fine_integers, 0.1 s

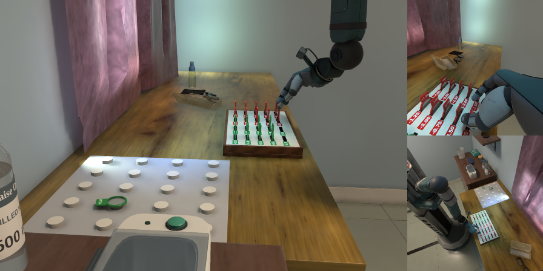R 516 -161 87, 54 27 -80, 48 -88 3, 18, tips 15 24 124, 15 71 125, 7 44 74. Base. Camera 85 833 354, 54 -77 -33, -82 -58 0
51599,-16139,8671,-27720,-7259,-9363,1806,1529,2401,12430,1503,7051,12520,662,4362,7368,0,0,0

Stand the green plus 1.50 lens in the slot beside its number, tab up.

51948,-12465,9854,-27238,-8085,-9024,2521,1529,1880,12428,1501,7478,12518,659,4372,7394,-1,0,0
